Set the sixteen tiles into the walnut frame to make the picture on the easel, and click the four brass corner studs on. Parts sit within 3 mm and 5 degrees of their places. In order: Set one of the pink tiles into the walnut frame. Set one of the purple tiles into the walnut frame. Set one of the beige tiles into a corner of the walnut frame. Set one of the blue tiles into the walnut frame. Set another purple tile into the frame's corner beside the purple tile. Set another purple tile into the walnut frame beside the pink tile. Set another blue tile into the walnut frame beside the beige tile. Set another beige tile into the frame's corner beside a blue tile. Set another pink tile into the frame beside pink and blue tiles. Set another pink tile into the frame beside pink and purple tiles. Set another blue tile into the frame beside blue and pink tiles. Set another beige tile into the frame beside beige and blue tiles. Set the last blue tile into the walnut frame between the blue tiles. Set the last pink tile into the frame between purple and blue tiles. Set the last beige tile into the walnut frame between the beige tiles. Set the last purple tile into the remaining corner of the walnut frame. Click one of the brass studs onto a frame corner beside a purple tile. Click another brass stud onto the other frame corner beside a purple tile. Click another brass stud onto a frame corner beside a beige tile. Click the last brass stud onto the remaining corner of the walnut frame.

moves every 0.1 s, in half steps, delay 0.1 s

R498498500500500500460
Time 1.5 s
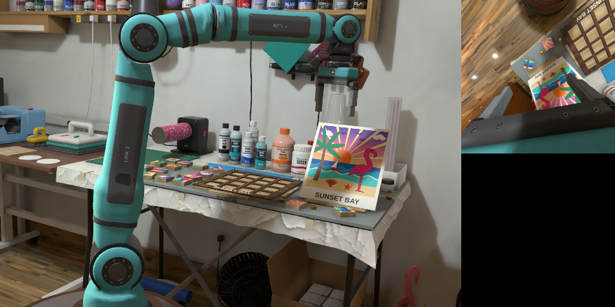C511 R574530594500600500440500580110

R496500501500496500460
R496504501500492500460
R489520502500474500476
R481544504500450500500
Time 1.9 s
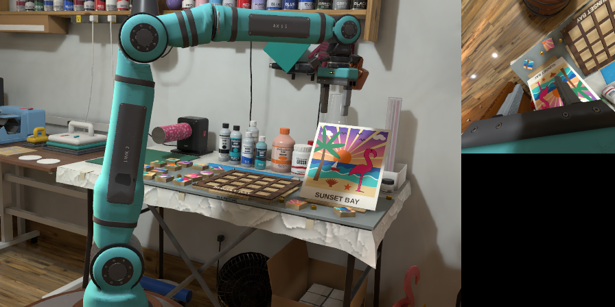C511 R574531594500600500438500578058

R470574505500424500500
R461600508500404498500
R455620510500392498500
R451632509500386500500
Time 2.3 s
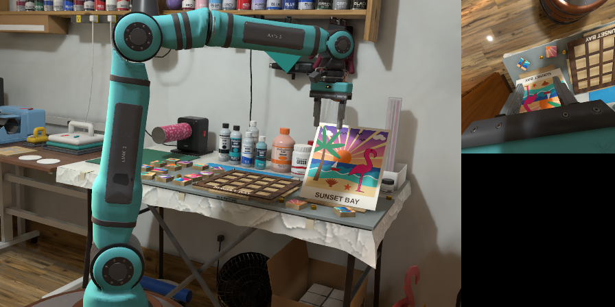C511 R570543595500600500412500547058

R448638511500384500500
R449640509500384500500
R446638510500384500500
R448640511500384500500
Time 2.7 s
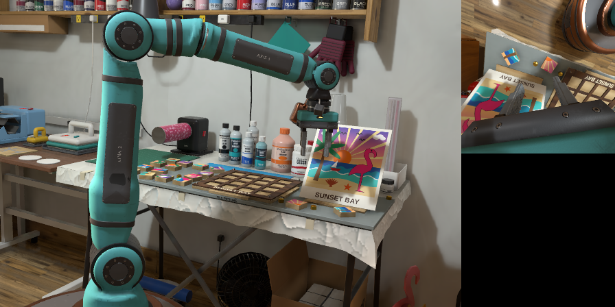C511 R562565597500600500401500485058

R453634510500388500500
R459624507500398500500
R468600505500420500500
R479574503500446502500
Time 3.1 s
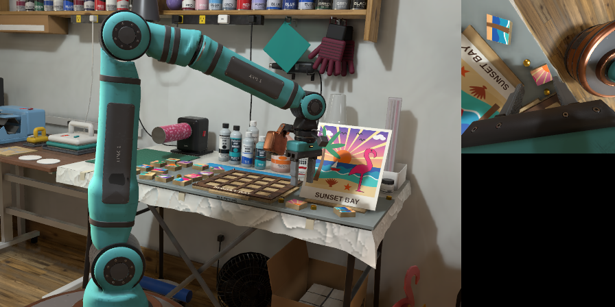C511 R555587598501600500427500432058

R487546501500470502500
R494526501
R498512500500494500500
R498504500
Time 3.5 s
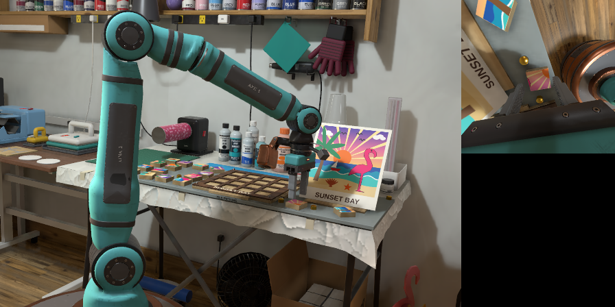C511 R553595599500600500441500419058

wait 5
R496496499
hold
hold
hold
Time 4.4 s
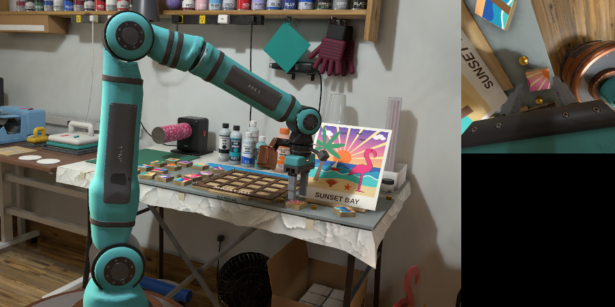C511 R553595599500600500441500419058

R498500500
R498510500500504500500
R497522497500508500500
R497528497
R497528497
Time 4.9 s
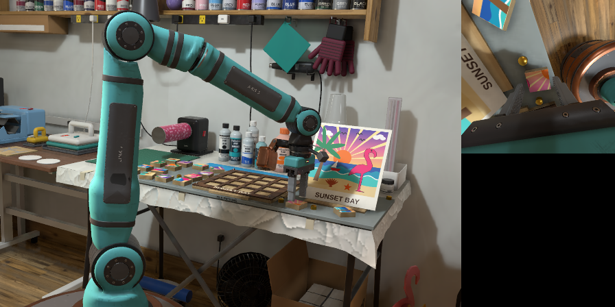C511 R553597599500600500440500420058

R498518500
R498510500500502498480
hold
hold
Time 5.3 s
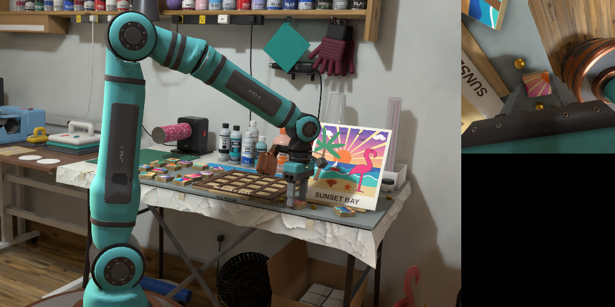C511 R553601598500600500438500421048

hold
R498498500
R498482500
R498466502
R495448505500504500500
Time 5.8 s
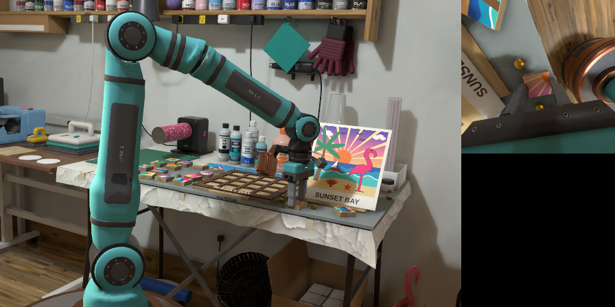C511 R553600598500600500438500422047

R491442514500512500500
R479448536500532500500
R465460564502554500500
R450474601502576500500
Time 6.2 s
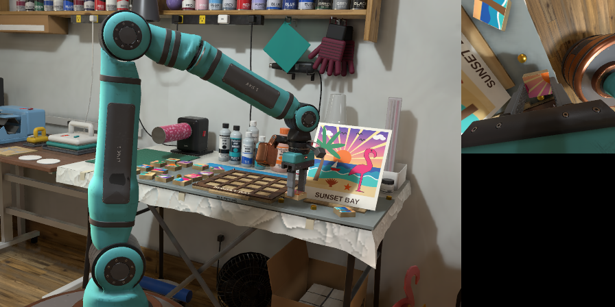C511 R551593600500600500433500426047

R439484632502590500500
R434492653502600500500
R433496665502604500500
R435500668502606500500
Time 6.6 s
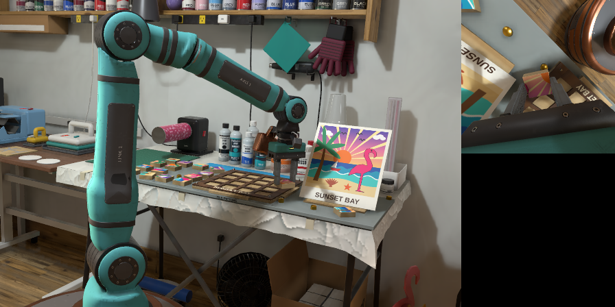C511 R544589619500600499407500463047

R435504666502604500500
R444512647502596500500
R452518622502586500500
R466522585502564500500
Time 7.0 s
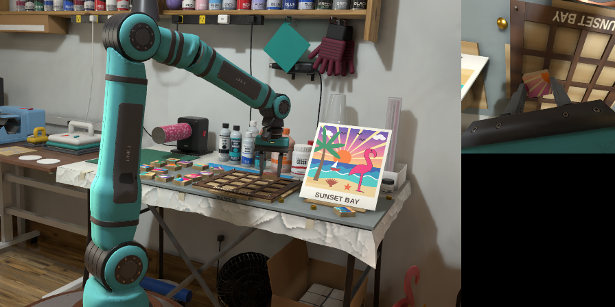C511 R534590645500600499402500519047

R478520550502542498500
R488516524
R494512509
hold
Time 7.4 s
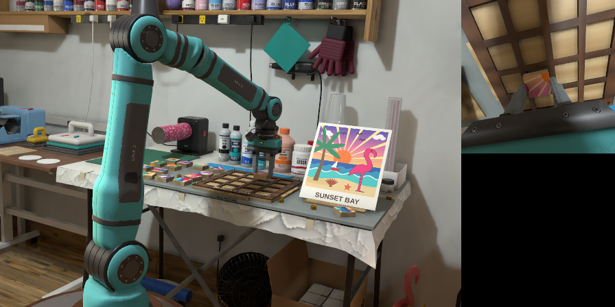C511 R530594656500600500411500546047

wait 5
R500498498
hold
hold
R500504500
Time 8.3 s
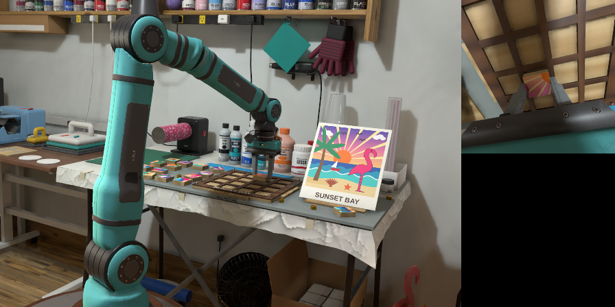C511 R530595656500600500412500547047

R500510500
R500516500
R500518498
R498514498
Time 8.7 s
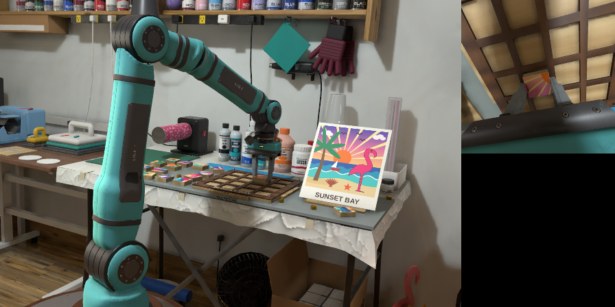C511 R530597656500600500412500547047

R498510498500500500510
R500508500500502500505
hold
hold
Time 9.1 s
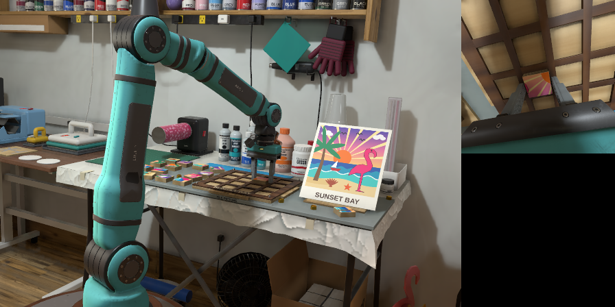C511 R530599656500600500412500547052

R498498498500500500500
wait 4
R498480498
R498462500
R495448503500498500500
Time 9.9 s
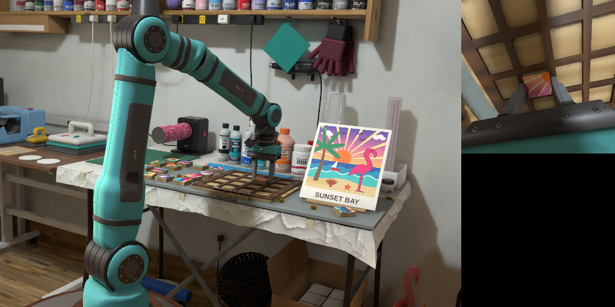C511 R530598656500600500412500547052

R488448509500492500506
R471460528500482500500
R452476550500472500500
R424488579500460500500
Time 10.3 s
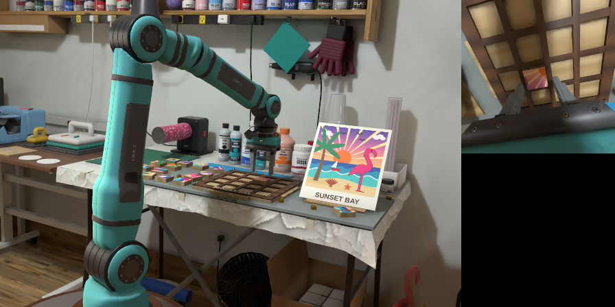C511 R529591658500600500410500544058

R405494603500452500500
R389496618500446500500
R381498625502444500500
R379500626502444502500
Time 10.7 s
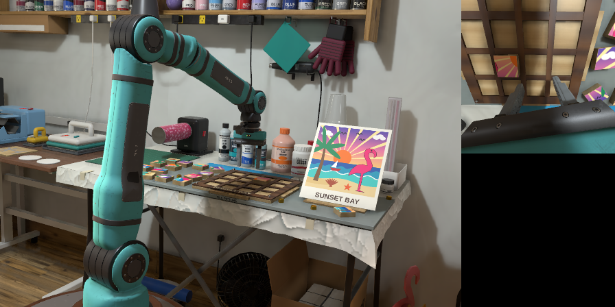C511 R516590672501600500402501521058

R382504623502446502500
R395512609500450502500
R412518589502454500500
R439522562502466500500
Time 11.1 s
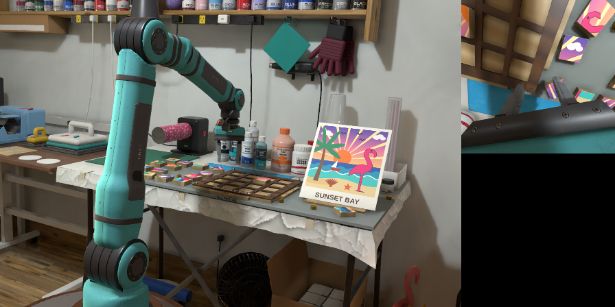C511 R498591692500600499400500491058

R463520537502478500500
R482516516
R492512506
hold
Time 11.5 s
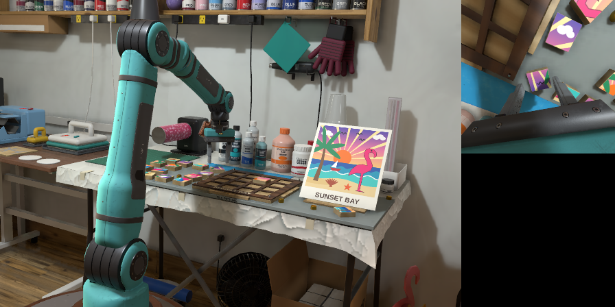C511 R490594700501600500403501476058

hold
R500500498
hold
hold
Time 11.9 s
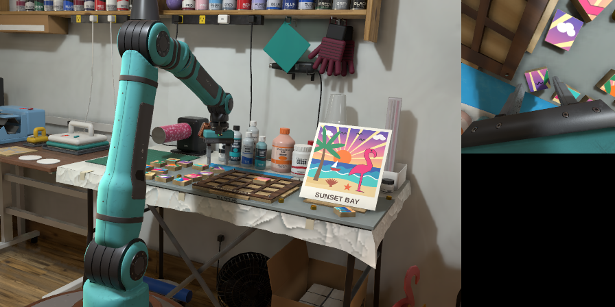C511 R490595701500600500403500476058

hold
R500508498
R500520500
R500528500
R500528500
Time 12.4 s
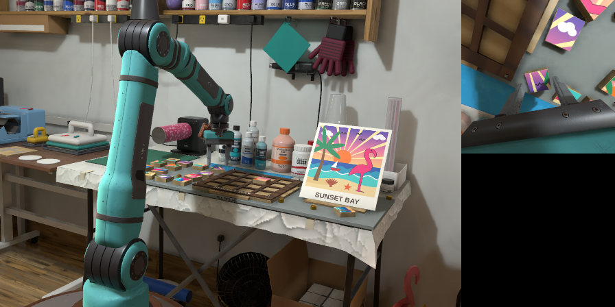C511 R490597701500600500403500476058

R498518498
R498510498500500500480
hold
hold
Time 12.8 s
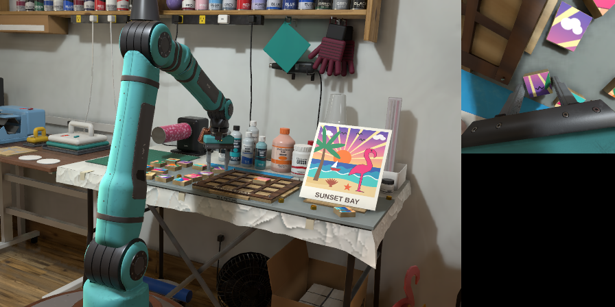C511 R490601701500600500403500476054

hold
R500496498
R500482498
R501464496
R503448495500502500500
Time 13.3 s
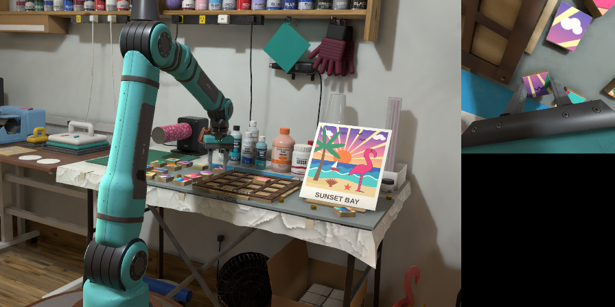C511 R490600701500600500403500476047

R511440488500508500500
R530446476500522500500
R552458461500536500500
R581474443500550500500
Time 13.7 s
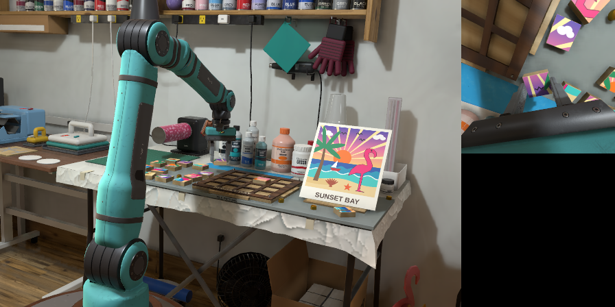C511 R492592699500600500402500482047

R603486427500560500500
R618496416500568500500
R620502413500570500500
R609510420500564498500
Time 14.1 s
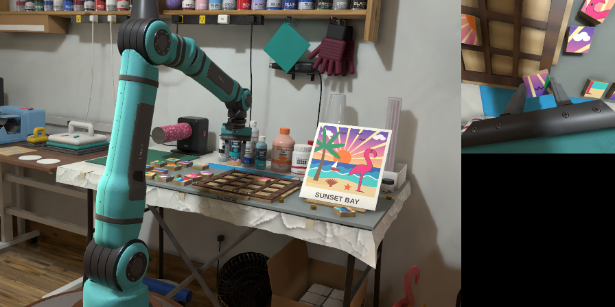C511 R508590688499600500401499515047

R591516433500556498500
R565520451498542498500
R540520470498528498500
R518516486
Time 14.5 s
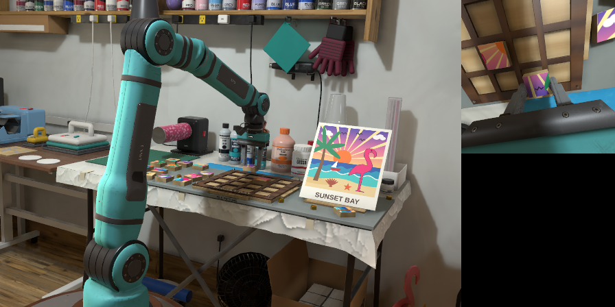C511 R522592678500600500410499543047

R508512494
hold
hold
hold
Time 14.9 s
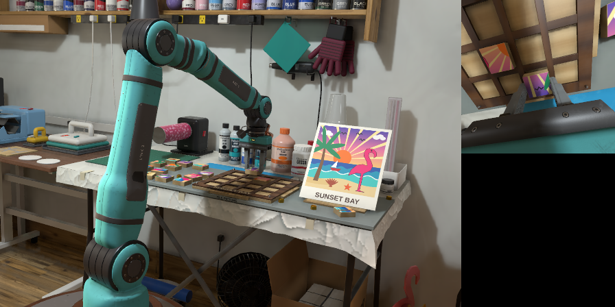C511 R524595677500600500412500547047

R498498498
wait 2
R498504498
R500510500
R500516500
R500518500
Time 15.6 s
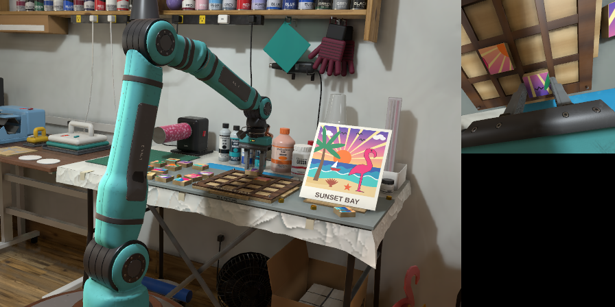C511 R524595677500600500412500547047

R498514498
R498508498502500500510
R500506498502500500505
hold
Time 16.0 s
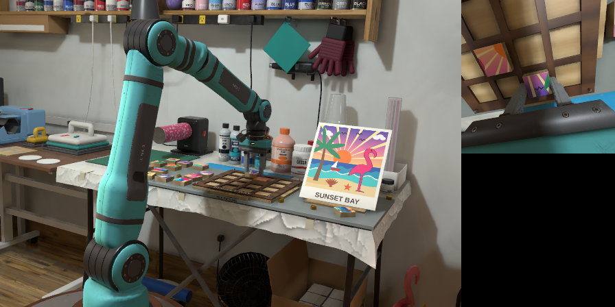C511 R524598677500600500412500547056

R500498498500500500500
hold
hold
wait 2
R498480500
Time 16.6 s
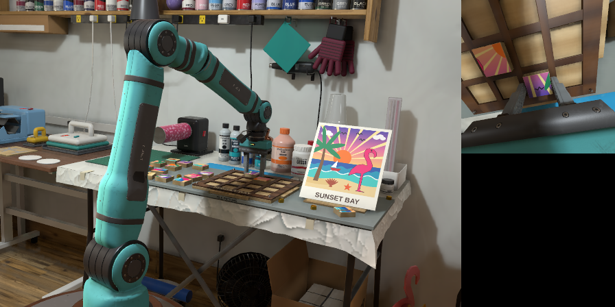C511 R524599677500600500412500547052

R498462500
R493450503500494500500
R486450507500486500506
R465462521500464500500
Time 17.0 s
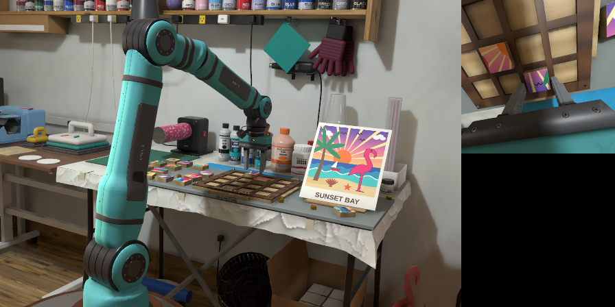C511 R523594677500600500411500546052

R440476538500442500500
R406488561500418500500
R380494577500400500500
R361496589500390502500
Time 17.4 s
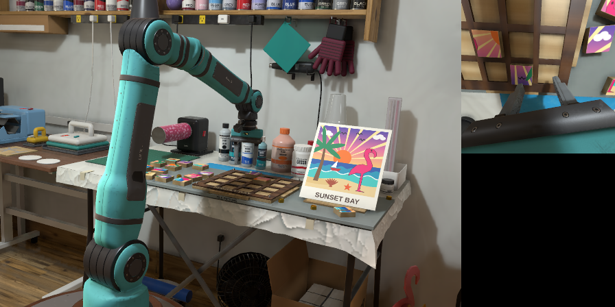C511 R513590684500600500401500515058

R353498594500386502500
R351500595500384502500
R353504594502384502500
R370510583502392502500
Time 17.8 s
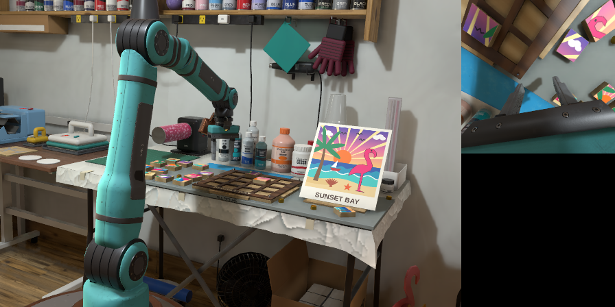C511 R491590699501600499411500454058

R392518570502406502500
R425522549502432502500
R453522528502456502500
R476516513502476500500
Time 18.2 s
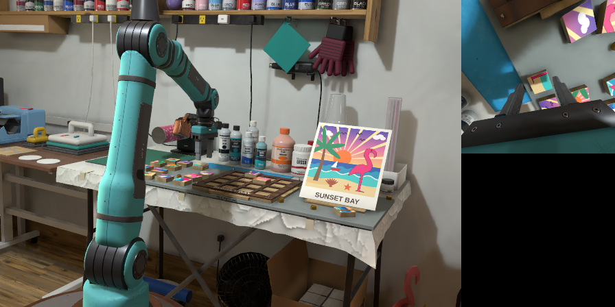C511 R475593711500600500444500417058

R491512504
R498506500500496500500
hold
hold
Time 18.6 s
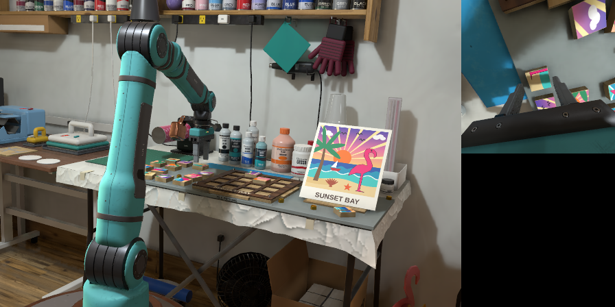C511 R473595712500600500450500413058

hold
hold
R499510496500496500500
R499522496500494500500
R499530496500494500500
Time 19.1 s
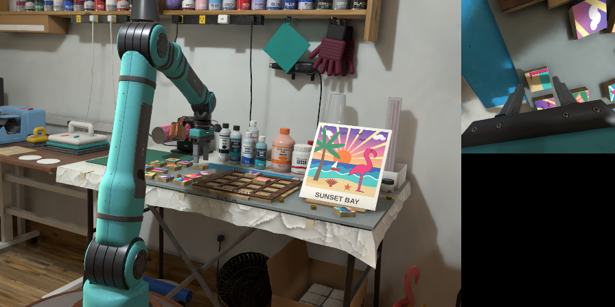C511 R473596712500600500451500413058

R499528496
R499518496502498500500
R500508498502498500480
R500502498
